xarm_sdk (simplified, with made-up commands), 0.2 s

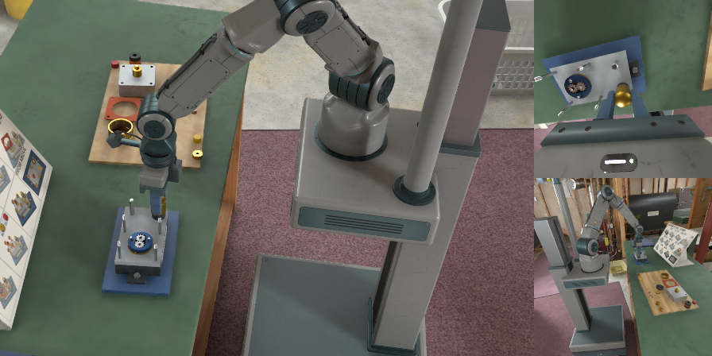R 440 243 90, 0 0 -100, -5 -100 0, 28. Base. Camera 195 1416 1286, 2 -73 -68, -99 -10 8
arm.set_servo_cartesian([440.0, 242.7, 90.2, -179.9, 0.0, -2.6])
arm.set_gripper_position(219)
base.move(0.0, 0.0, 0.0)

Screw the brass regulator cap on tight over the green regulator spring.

arm.set_servo_cartesian([440.2, 242.7, 90.4, -179.7, 0.5, -31.9])
arm.set_gripper_position(127)
